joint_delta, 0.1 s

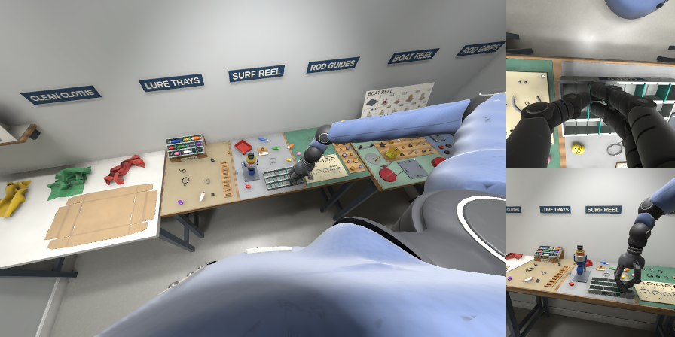R joints 73 66 -112 114 -50 -21 44, 554 -409 63, 8 9 -99, 6 99 9, 0, tips 0 -11 176, 15 9 178, -15 10 177. Torso joints 915. Head -15 56. Camera 124 -28 936, 54 -14 -83, -26 -97 0

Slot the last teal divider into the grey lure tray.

R498498500497501502498500t500509496i500493497m500494498 E500500
